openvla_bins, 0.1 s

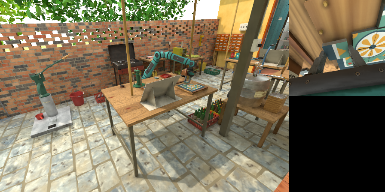R 558 -196 1728, -22 93 29, 52 36 -78, 57. Base. Camera 697, -5 -89 -45

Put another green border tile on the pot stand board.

128 130 130 128 128 128 112 128 128 128
